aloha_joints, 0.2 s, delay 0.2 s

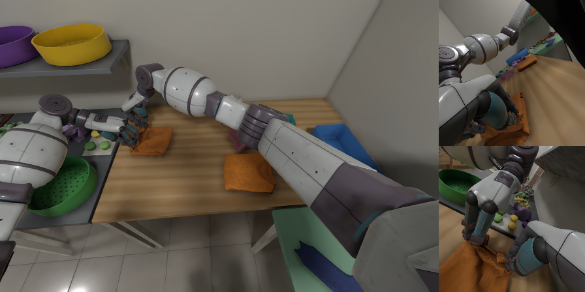R joints 89 5 -63 58 72 -64 -29, 844 186 65, -1 -3 -100, 30 95 -3, 0, tips 22 48 154, 29 66 155, 4 57 153. L joints 64 36 -28 77 99 -90 -77, 733 227 66, -2 -29 -96, 11 95 -29, 0, tips 20 -47 154, 31 -64 155, 6 -65 154. Torso joints 464. Base. Head -14 51. Camera 198 -19 617, 61 -15 -78, -24 -97 0
[1.121, 0.636, -0.494, 1.347, 1.732, -1.569, -1.339, 0.00, 0.020, -0.047, 0.154, 0.031, -0.064, 0.155, 0.006, -0.065, 0.154, 1.550, 0.084, -1.106, 1.020, 1.258, -1.116, -0.515, 0.00, 0.022, 0.048, 0.154, 0.029, 0.066, 0.155, 0.004, 0.057, 0.153, 0.464, 0.000, 0.000, 0.000, -0.247, 0.894]

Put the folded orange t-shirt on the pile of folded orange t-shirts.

[1.111, 0.634, -0.492, 1.311, 1.729, -1.570, -1.382, 0.00, 0.026, -0.086, 0.136, 0.028, -0.038, 0.144, 0.007, -0.053, 0.148, 1.548, 0.046, -1.113, 0.957, 1.250, -1.105, -0.536, 0.00, 0.026, 0.085, 0.137, 0.029, 0.040, 0.144, 0.007, 0.049, 0.148, 0.464, 0.000, 0.000, 0.000, -0.247, 0.894]
